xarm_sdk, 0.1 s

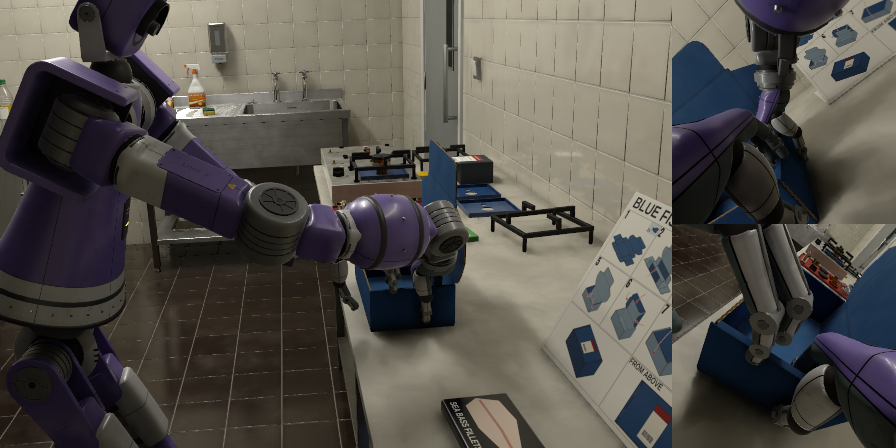R 569 -73 887, 1 0 -100, 4 100 0, 6, tips 14 37 124, 21 58 125, 4 59 124, -13 61 121. L 473 -82 937, 37 7 -92, -93 -3 -38, 61, tips 15 -10 124, 21 -84 125, 4 -88 122, -13 -85 122. Base. Camera 334 -1279 1420, 6 96 -28, 100 -8 -4
right.set_servo_cartesian([569.1, -73.4, 886.5, 180.0, 0.4, 177.4])
right.set_gripper_position(55)
right.move_thumb(14.2, 37.1, 123.5)
right.move_index(20.5, 57.9, 124.7)
right.move_middle(3.8, 58.8, 123.9)
right.move_ring(-12.8, 61.0, 121.2)
left.set_servo_cartesian([473.4, -81.8, 936.5, -157.8, 3.2, -86.7])
left.set_gripper_position(541)
left.move_thumb(15.4, -9.6, 124.4)
left.move_index(21.0, -83.8, 125.4)
left.move_middle(3.6, -87.7, 122.0)
left.move_ring(-12.6, -84.7, 122.0)
base.move(0.0, 0.0, 0.0)

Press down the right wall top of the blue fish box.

right.set_servo_cartesian([571.5, -75.2, 884.4, 180.1, 0.2, 177.4])
right.set_gripper_position(0)
right.move_thumb(15.3, 41.3, 122.2)
right.move_index(20.3, 55.2, 123.5)
right.move_middle(4.0, 56.3, 123.1)
right.move_ring(-12.7, 60.9, 121.1)
left.set_servo_cartesian([474.2, -79.5, 915.2, -162.0, 3.7, -87.2])
left.set_gripper_position(506)
left.move_thumb(14.7, -9.4, 125.0)
left.move_index(21.0, -83.5, 125.9)
left.move_middle(5.6, -78.7, 129.0)
base.move(-0.1, 0.1, 0.0)
